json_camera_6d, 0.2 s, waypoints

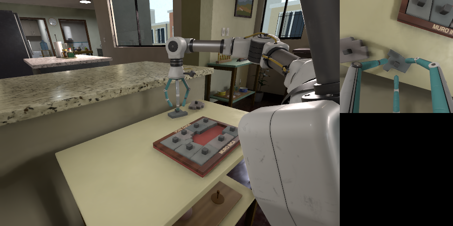R 40 -37 879, 4 92 39, -86 23 -45, 60, tips 0 -36 199, 32 18 199, -32 18 199. Base. Camera 1104, -4 -92 -39
{"arm": {"position": [0.040, -0.037, 0.879], "rotation": [0.503, 0.318, -0.804, -0.863, 0.228, -0.450], "gripper": 0.060, "thumb": [0.000, -0.036, 0.199], "index": [0.032, 0.018, 0.199], "middle": [-0.032, 0.018, 0.199]}, "base": [0.000, 0.000, 0.000]}

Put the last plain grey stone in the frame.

{"arm": {"position": [0.040, -0.032, 0.882], "rotation": [0.504, 0.319, -0.803, -0.863, 0.227, -0.452], "gripper": 0.053, "thumb": [0.000, -0.030, 0.199], "index": [0.027, 0.015, 0.199], "middle": [-0.028, 0.016, 0.199]}, "base": [0.000, 0.000, 0.000]}
